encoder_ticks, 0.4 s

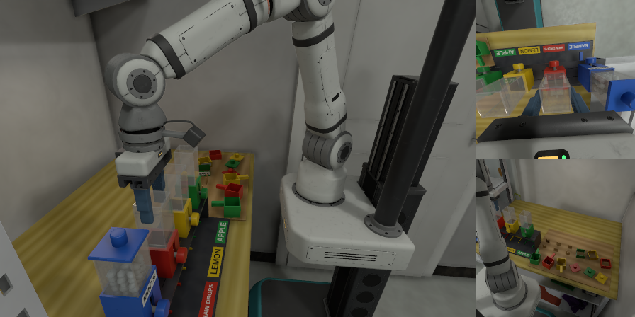R joints -40 20 99 0 61 40, 452 329 270, 0 0 -100, -1 100 0, 51. Torso joints 504. Base. Camera 275 688 549, 6 -90 -43, -100 -8 2
1593,2272,3176,2050,2741,2498,51,504,0,0,2048

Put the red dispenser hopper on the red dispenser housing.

1595,2271,3178,2052,2744,2496,66,504,0,0,2048
